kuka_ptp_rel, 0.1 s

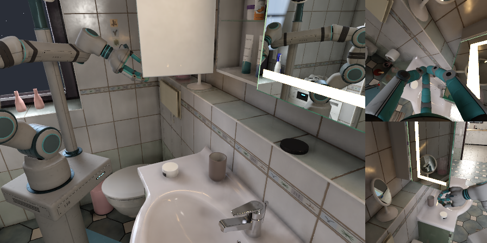R joints -92 -46 35 111 -53 61 139, 247 420 1252, 69 41 -59, 70 -59 40, 1, tips 0 -8 180, 9 6 181, -11 6 179. Camera 816 -493 1500, -36 84 -41, 92 38 -2

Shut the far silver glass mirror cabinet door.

PTP_REL {A1 0.22, A2 1.45, A3 -0.76, A4 -2.22, A5 -0.62, A6 1.91, A7 -0.03}
GRIP(0.0)
SET_middle({middle_x 1.8, middle_y -1.0, middle_z -0.1})
